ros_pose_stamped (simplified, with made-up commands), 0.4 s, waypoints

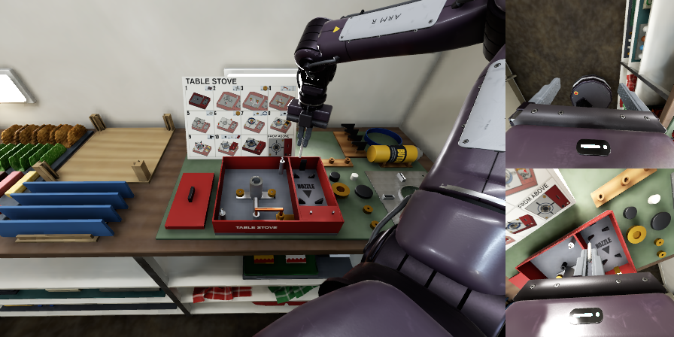R 445 -474 169, 0 -1 -100, -87 -50 0, 7. L 354 448 162, 0 0 -100, 71 -71 0, 110. Base. Head -36 43. Camera 121 -49 538, 59 -43 -68, -59 -81 0
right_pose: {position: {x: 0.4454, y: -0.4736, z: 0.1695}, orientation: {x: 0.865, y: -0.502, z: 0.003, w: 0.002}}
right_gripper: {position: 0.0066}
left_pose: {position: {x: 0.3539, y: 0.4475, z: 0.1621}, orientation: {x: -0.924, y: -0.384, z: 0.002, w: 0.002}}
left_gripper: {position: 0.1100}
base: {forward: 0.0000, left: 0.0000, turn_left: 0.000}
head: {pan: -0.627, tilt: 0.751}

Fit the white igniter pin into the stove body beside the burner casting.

right_pose: {position: {x: 0.4847, y: -0.3292, z: 0.1345}, orientation: {x: 0.949, y: -0.315, z: 0.002, w: 0.001}}
right_gripper: {position: 0.0004}
left_pose: {position: {x: 0.3540, y: 0.4485, z: 0.1619}, orientation: {x: -0.924, y: -0.384, z: 0.001, w: 0.001}}
base: {forward: 0.0002, left: 0.0001, turn_left: 0.000}
